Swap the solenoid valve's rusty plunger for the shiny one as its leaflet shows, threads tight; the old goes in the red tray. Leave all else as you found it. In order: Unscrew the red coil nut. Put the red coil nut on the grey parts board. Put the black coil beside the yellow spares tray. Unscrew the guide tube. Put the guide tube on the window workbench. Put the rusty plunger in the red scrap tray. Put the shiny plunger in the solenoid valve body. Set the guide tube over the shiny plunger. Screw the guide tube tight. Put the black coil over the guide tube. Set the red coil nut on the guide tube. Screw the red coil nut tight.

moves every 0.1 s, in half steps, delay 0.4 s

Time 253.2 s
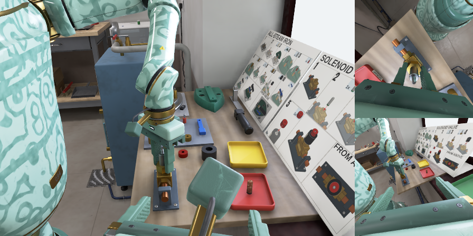C526 R504558309517536592598503481110e428561242 L489600386500600500434500575033e487505446

L498500501497616499500
L498500501498618501500
L498500501498620501500
L498500501498618501500
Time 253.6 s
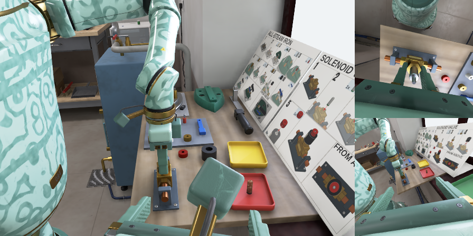C526 R504558308517536592598503481110e428561242 L489600386500600500507500600033e487510448

L498498501498616501500
L498498501498618501500
L498498501498620501500
L498498501498618501500
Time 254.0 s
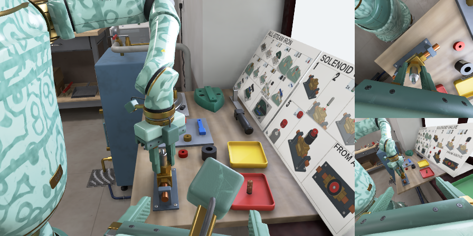C526 R504558308517536592598503481110e428561242 L489600386500600501582499557033e487514450

L500498500498618501500
L500498500498618501500
L500498500498618501500
L500498500496620502500
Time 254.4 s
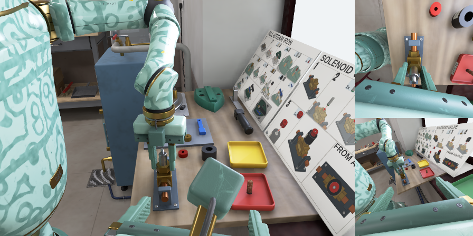C526 R504558308517536592598503481110e428561242 L489600386501600501596500473033e486519452

L500498500496618502500
L500498500497616499500
L500498500496620500500
L500498500496620500500
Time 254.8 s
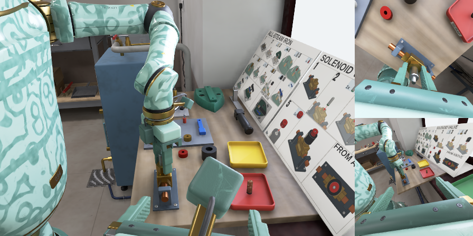C526 R504558309517536592598503481110e428561242 L489600386501600501540501408033e486523454

L500498500496620500500
L500498500496620502500
L500498500496612502500
L500498500496584502500
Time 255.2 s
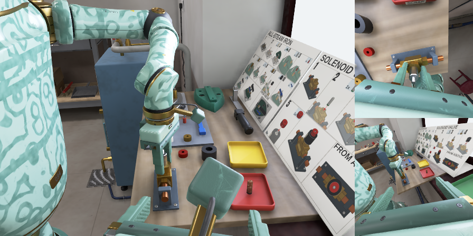C526 R504558308517536592598503481110e428561242 L489600386500600501454501411033e485528455

L500498500498554501500
L498498501498526501500
hold
hold
